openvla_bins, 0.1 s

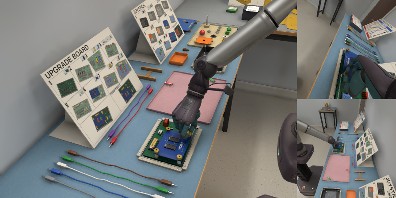R 135 124 973, 3 82 58, -61 47 -64, 3, tips 18 33 106, 19 59 108, 7 45 63, -10 43 56, -22 41 51. Base. Camera 693, -3 -82 -57

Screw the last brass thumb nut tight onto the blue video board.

128 128 128 128 141 137 1 128 129 128 128 128 128 128 128 128 128 128 128 128 128 128 128 128 128
